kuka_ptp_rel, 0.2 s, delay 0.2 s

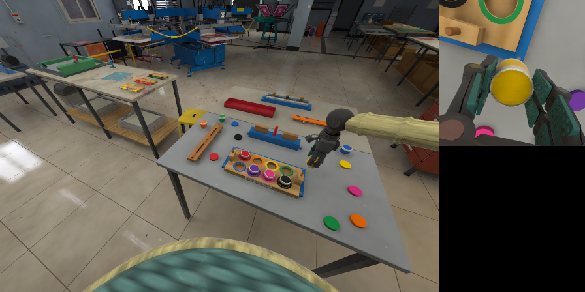R joints 114 54 56 106 99 72 -31, 726 -311 118, 1 0 -100, 98 -20 1, 47. Torso joints 686. Base. Head 14 43. Camera 130 19 679, 70 18 -69, 24 -97 0

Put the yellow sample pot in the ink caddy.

PTP_REL {A1 -0.71, A2 -3.80, A3 1.84, A4 0.48, A5 0.62, A6 -0.02, A7 4.24}
GRIP(37.9)
